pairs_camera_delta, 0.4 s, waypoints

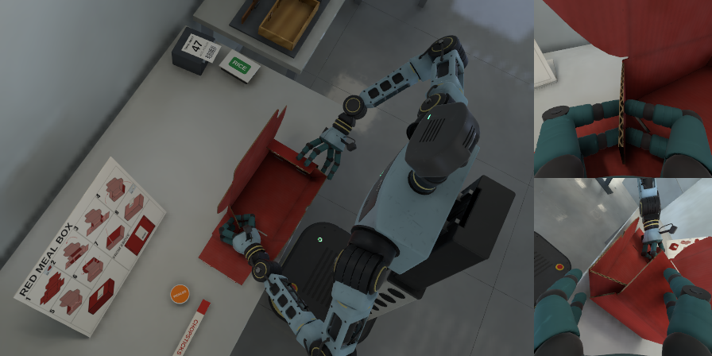R 154 -35 1666, -54 83 12, -65 -33 -68, 107, tips 19 -61 131, 19 61 131, -19 66 130, -19 -61 131. L -111 124 1638, -51 -65 57, 86 -39 33, 0, tips 19 7 105, 19 -6 104, -19 -5 104, -19 8 104. Base. Camera 1594, 11 -37 -92

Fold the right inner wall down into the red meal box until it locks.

R: position x=+0 y=+1 z=+0 rotation rx=+0.1 ry=+0.7 rz=+0.0 grip=-1 thumb thumb_x=+0 thumb_y=+0 thumb_z=+0 index index_x=+0 index_y=+0 index_z=+0 middle middle_x=+0 middle_y=-18 middle_z=+5 ring ring_x=+0 ring_y=+0 ring_z=+0 | L: position x=-1 y=+6 z=+8 rotation rx=+0.2 ry=-0.5 rz=+0.0 thumb thumb_x=+0 thumb_y=-5 thumb_z=-4 index index_x=+0 index_y=+10 index_z=-7 middle middle_x=+0 middle_y=+8 middle_z=-6 ring ring_x=+0 ring_y=-10 ring_z=-7 | base forward=+0 left=+0 turn_left=+0.0
